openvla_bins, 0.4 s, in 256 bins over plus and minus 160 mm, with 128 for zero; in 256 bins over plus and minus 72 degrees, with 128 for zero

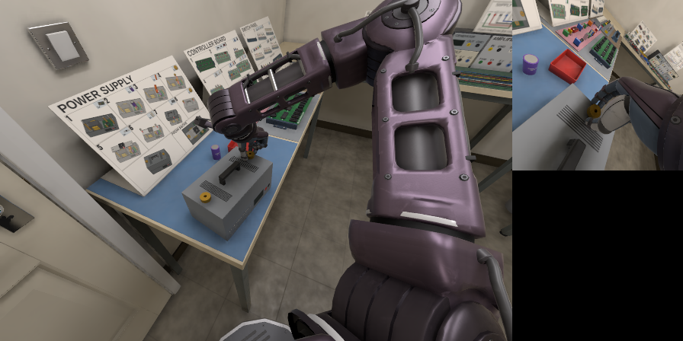R -19 -47 540, 0 70 72, 46 -64 62, 26, tips 13 20 104, 20 59 106, 5 58 105, -8 34 55, -18 33 50. Base. Head -31 46. Camera 482, 0 -70 -72

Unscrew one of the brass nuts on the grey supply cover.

129 128 128 128 128 128 80 128 128 128 128 128 128 128 128 128 128 128 128 128 128 128 128 128 128 128 128
